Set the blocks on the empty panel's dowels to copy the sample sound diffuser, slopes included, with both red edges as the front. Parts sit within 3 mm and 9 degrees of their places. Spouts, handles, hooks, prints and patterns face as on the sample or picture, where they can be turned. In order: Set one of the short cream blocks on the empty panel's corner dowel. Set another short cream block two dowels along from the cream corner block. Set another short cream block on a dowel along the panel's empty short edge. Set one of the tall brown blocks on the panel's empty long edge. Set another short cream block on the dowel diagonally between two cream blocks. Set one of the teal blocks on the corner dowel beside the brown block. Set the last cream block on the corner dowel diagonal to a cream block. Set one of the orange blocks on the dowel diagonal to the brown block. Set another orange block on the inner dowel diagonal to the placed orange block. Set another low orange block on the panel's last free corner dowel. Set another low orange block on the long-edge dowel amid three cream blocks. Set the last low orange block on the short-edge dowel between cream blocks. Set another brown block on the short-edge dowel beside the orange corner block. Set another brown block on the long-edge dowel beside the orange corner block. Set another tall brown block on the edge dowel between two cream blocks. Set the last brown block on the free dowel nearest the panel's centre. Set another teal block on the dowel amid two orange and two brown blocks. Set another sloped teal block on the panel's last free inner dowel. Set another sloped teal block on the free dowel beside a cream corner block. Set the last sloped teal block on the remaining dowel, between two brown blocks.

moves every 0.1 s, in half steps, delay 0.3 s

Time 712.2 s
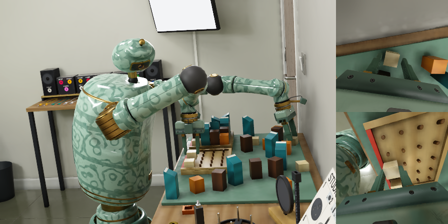C513 R507648683497599487599500483037e513564624 L616653716521597487447500415054e541595759

hold
hold
hold
hold
L500498502
hold
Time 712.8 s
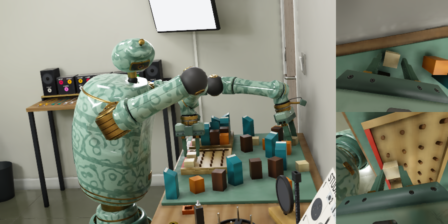C513 R507650683498599487599500483037e514566625 L615655716521597487447500415054e541595759

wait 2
R500508500
R500500500500500500517 L500500502500502498460
L500498502500502498460
L500498500500500500460
L498498498500500500490
R498494500 L498494500500500500490
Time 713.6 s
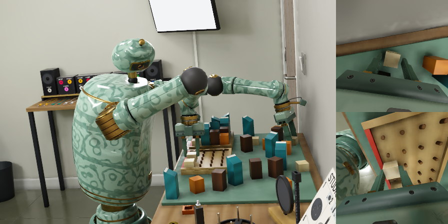C513 R507650683498599487599500483038e514565625 L615655717521597487447500415050e541595760

R498470500500498500500 L500468502500500500490
R504444496500494500500 L498440500
R524428481502488500500 L494420498e498454500
R545426467504480500500 L488416498500498500500
R563436455504476500500 L458432491500494500500
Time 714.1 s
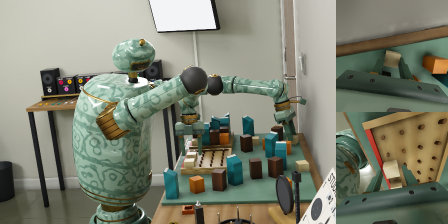C513 R507648683498599487599500484054e513564624 L616652717521597487446500416037e541594760

R575450446504476500500 L426456486500488502500
R581462442504476498500 L404478484500486502500
R583470440502476498500 L392490480500486502500
R585478438502476500500 L388498480500488502500e479466544
R585484438502476500500 L390500480500488502500e481466530
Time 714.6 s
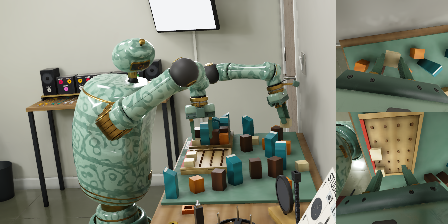C513 R521630674500600490600501502054e506556611 L607634715522597488451501413037e539582767

R587492438504476500500 L390502480500486504500e482466520
R587496436504476500500 L390504480500486504500e484466512
R587500436502476500500 L390508478500486502500
R587500438502476498500 L390508478498486502500
R585508438502476500500 L390514480498486502500
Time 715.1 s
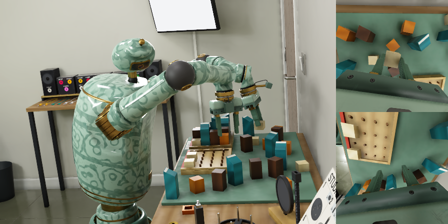C513 R542625659501600494598501522054e503557602 L580632710524597491461501408037e533572779

R585516438502476500500 L392518480500486502500
R577536444502474500500 L394524478500486502500
R565554453502476500500 L400530480500488502500
R543564469500482500500 L424540486500490502500
R522558488500488500500 L452542491500492502500
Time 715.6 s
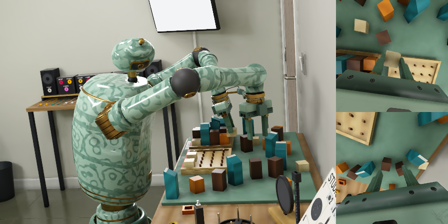C513 R566625642500600499590501544054e507564603 L551635704524597493474500403037e530563777

R508536498500492498500 L476528495
L492508498
hold
hold
hold
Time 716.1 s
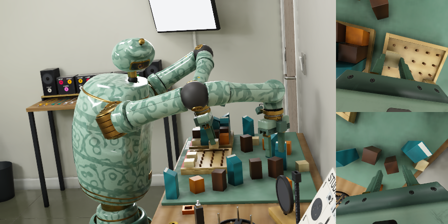C513 R579639634499600501581500558054e512574606 L531644700524597496484500401037e532561766

hold
R498510500 L498504500
R498520500 L496508500
R498522500 L496514500
R498520500 L498516500
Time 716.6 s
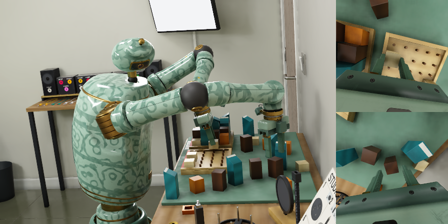C513 R579640634500600501581500559054e512574606 L531645700524597496483500401037e532561766

R498522500 L498518500
R500522500 L500520500
R500514500 L500522500
R500508502 L500524500
L500518500
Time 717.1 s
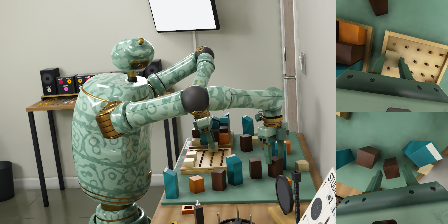C513 R578646634500600501581500559054e513578605 L530649700524597496483500401037e533563765

R500500500
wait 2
L500508500
R500500500500500500460 L500502500500500500517
R500498500500500500460 L500500500
R500498500500500500463
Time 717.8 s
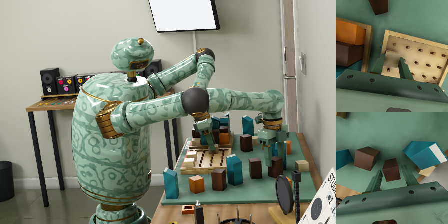C513 R578648634500600501581500559054e513579605 L530650700524597496484500401037e534565765

hold
R498494500 L498494500
R498472500 L498470502500500502500
R498446502 L504446504
R494420506500508500500 L522430516502502504500
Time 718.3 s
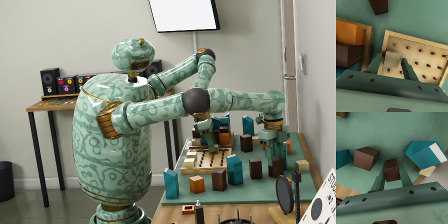C513 R579648634500600501581500559037e513579605 L531651700524597496484500401054e534565764

R488410512500516500500 L545428529502502508500
R477416533500522500500 L563440541502502510500
R463432555500526502500 L575456546502502510500
R451458571500528502500 L583468550502502510500
R444482579500530500500 L585480552502502508500
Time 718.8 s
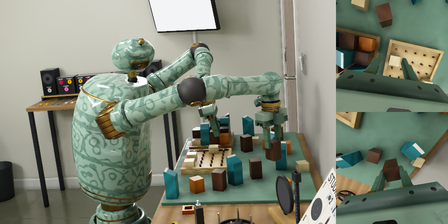C513 R577630636500600501585499552037e511570606 L538635704520598496482500402054e528559773

R440494581500530500500 L585490552504502508500
R438500583502530500500 L587498552504500508500
R440502585502530500500 L583512550502500508500
R440506585500530502500e503488530 L575530546502502508500
R440512583500530502500e505490534 L561556539504502508500
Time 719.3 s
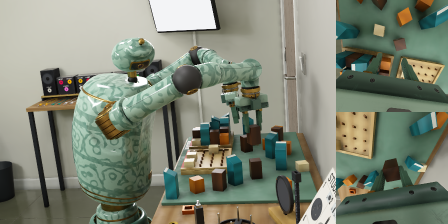C513 R562622656500600500596500527037e508561608 L561629718510599498480500402054e526564785

R442516581502528500500 L543578527504502506500
R442520579502528500500 L522576514502502504500
R446530573502528500500 L506562504502502504500
R461538555500524500500 L500536500
R479538530500516502500
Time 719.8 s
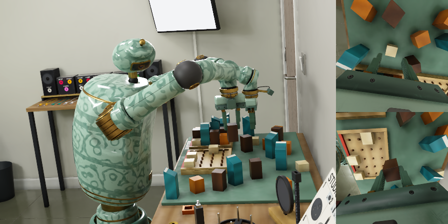C513 R546625678500600500600500499037e509558616 L577642729501600500479500402054e531575785

R488524512 L498500498
R496508504502502500500
hold
hold
hold
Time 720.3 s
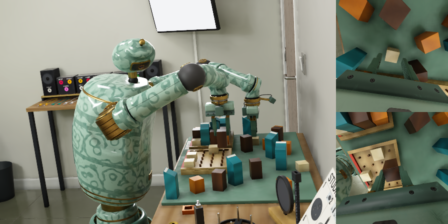C513 R538633688499600500599501484037e512562623 L578649729500600500478500402054e533580784

R498498498
hold
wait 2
R498502502 L498504500
R498510502500500498500 L496510500
R498524502 L498514500
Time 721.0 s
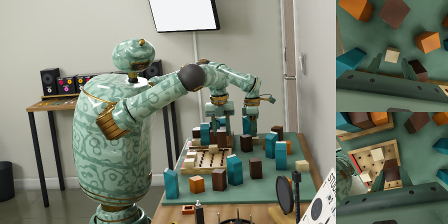C513 R538633688499600500599501483037e512562623 L577649729500600500478500402054e533580784

R498532500 L498514500
R498526500 L498512498
R498518500 L498512500
R498516500 L500512500
R498520500 L500512500
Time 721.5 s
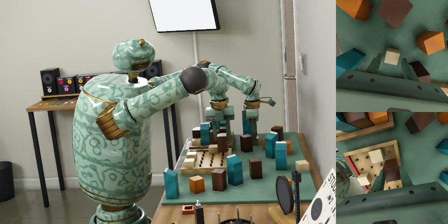C513 R538639689500600500599500483037e513565623 L577652729500600500478500402054e533581784

R498522500 L500510500
R498524500 L498506500
R500518500
L500500500
hold
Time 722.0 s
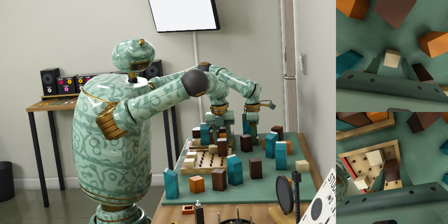C513 R538643689501600500599499483037e514567623 L577655729500600500478500402054e533583784

R498514500
hold
hold
hold
L502498500
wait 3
R498506500
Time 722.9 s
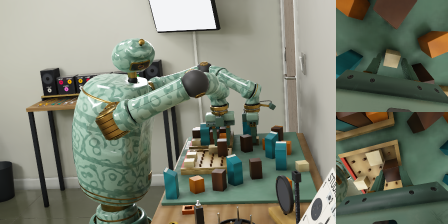C513 R538643689500600500599500483037e514568623 L577655729500600500478500402054e533583784

R498500500498500500517 L500500500500500500460
L500500500500500500460
R498498500500500500500 L498498500500500500463
hold
R500494498
R500476500
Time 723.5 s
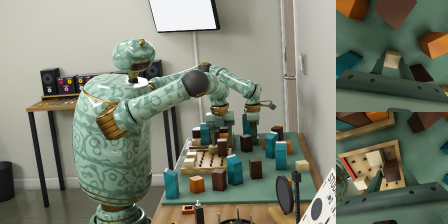C513 R538644689500600500599500483054e514567623 L577655729500600500478500402037e533583784

R502452498 L500496500
R512442490502502500500 L498472500
R527444475502504500500 L494444498
R549456459504506500500 L480426490
R565470447504506498500 L464418479500498500500
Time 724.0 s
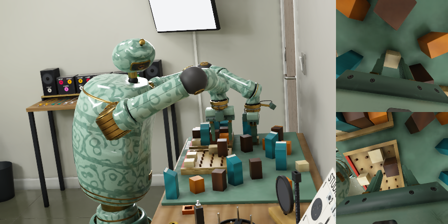C513 R539638688500600500599500483054e513565623 L577655729500600500478500402037e533583784

R573480440504508498500 L447424465
R575488440506508498500 L431434457
R575494438506508498500 L421448452500498502500
R575498438504506498500 L415462448
R577500438504506498500 L413474446500498502500
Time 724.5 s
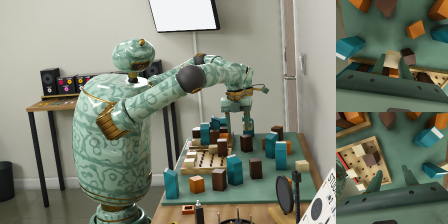C513 R555627676501600504597500477054e511562616 L568635723501600500479500402037e530572784

R577502438504508498500 L411482444
R575504438504508498500 L409490444500498500500
R571506444504506496500 L409496444
R555514457502506496500 L409502444500498502500
R535518471502504498500 L409512444
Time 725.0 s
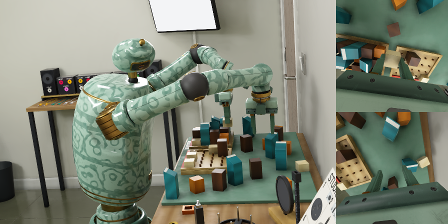C513 R574627661501600509596501471054e513568615 L548627710501600500481501402037e528561779

R518512486 L419536450498498502500
L433556459
L457562475498498502500
L480556486
L492534494
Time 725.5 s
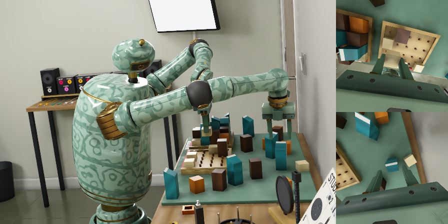C513 R587630650503599512595501467054e517576620 L523631694501600501483501401037e528554764

L496510498
hold
hold
R500510500 L500504502
R498518500 L500510502
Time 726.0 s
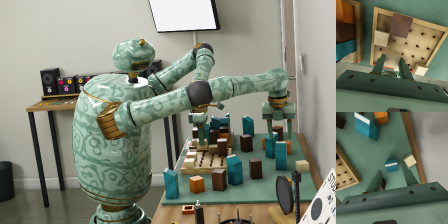C513 R588630650503599512595501467054e517576620 L519641692500600500484500401037e531558757

R498522500 L500524500
R498522500 L498532500
R500522502 L498528500
R500520502 L498518500
R498520500 L498516502
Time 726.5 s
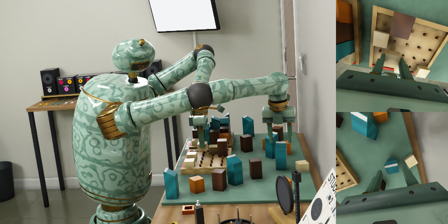C513 R587634650503599512594501467054e517578619 L519644692500600500484500401037e532559756

R498520500 L500520500
R498514500 L500524500
R500508500 L500524502
L498518502
hold
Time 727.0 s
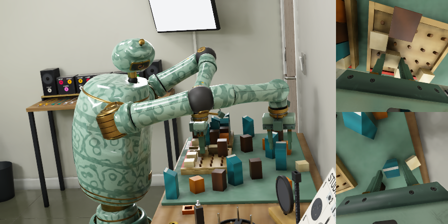C513 R587640651503599512594501467054e518581619 L519650692500600500484500401037e534563755

hold
L498508502
R500500502500500500460 L498502502500500500517
R500500502500500500460 L498500502
R500498500500500500460
hold
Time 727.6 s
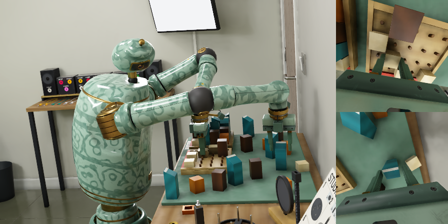C513 R588641650503599512594501467053e518581618 L519651692500600500484500401037e534564755

R498494500500502500500 L500494500
R496476502500508500500 L500470500
R496456504500516500500 L504442502500502500500
R488440510500526500500 L520424514500508500500
R482434518500532500500 L543420527502512500500
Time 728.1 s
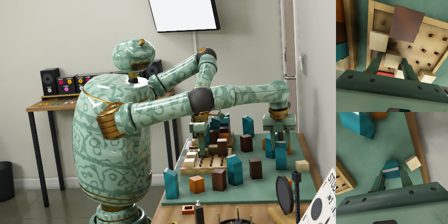C513 R588641651503599512594501466037e518581619 L519650692500600500484500401054e534563755

R475438529500536500500 L561430539502512500500
R467444535500536500500 L573442546500512500500
R461450539500536500500 L579454550500512500500
R457458545500536500500 L583462552502512500500
R453466547500538500500 L587470554502512500500
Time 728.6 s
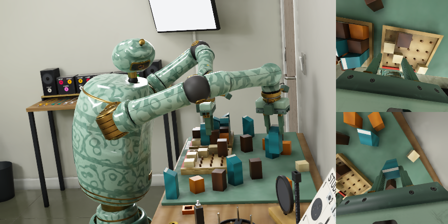C513 R583625655507599510581501441037e515571618 L530631699500600500475500403054e529556766

R453474549500538500500e484464508 L589476556502512498500
R451480551502536500500 L591482556502512498500
R449486553502536502500 L591488556500512498500
R447492553500536502500 L591492556500512498500
R447498553500538500500 L591496556502514498500
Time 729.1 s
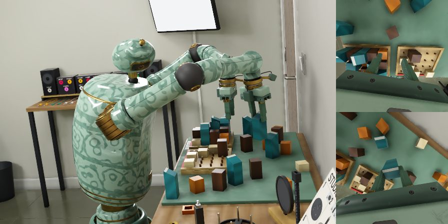C513 R571615668511599506556499417037e510561617 L553622713500600500464500407054e527560780

R447500553500538500500 L591500558502512498500
R447500553500536502500 L591502556502512498500
R447500553500536502500 L593504556502512498500
R447502553502536500500 L591510556502512498500
R449504553502536500500 L585530552502512498500
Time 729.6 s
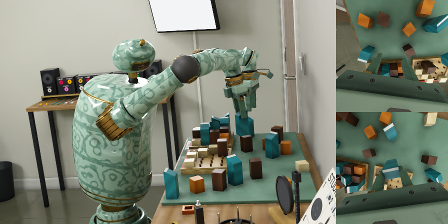C513 R556614682512599502523499403037e508555621 L578620729500600500453500412054e529568783

R451506549500536500500 L577550546502512498500
R461512539500528502500 L565572539500512498500
R473516527500520502500 L549584529500512498500
R484512512 L528580515502510498500
L512564506502506498500
